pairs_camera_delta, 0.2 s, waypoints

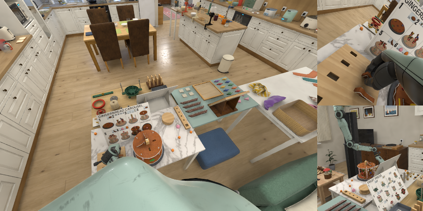R -336 398 959, 4 73 68, -28 -64 71, 9, tips 19 39 149, 31 67 150, 8 68 150, -13 49 79. Base. Head 54 50. Camera 1038, 0 -64 -77

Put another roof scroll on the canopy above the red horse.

position x=+0 y=-12 z=-14 grip=-9 thumb thumb_x=+3 thumb_y=+24 thumb_z=-8 index index_x=-2 index_y=-9 index_z=-4 middle middle_x=-1 middle_y=-11 middle_z=-5 ring ring_x=+0 ring_y=+0 ring_z=-4 | base forward=+0 left=+0 turn_left=+0.0
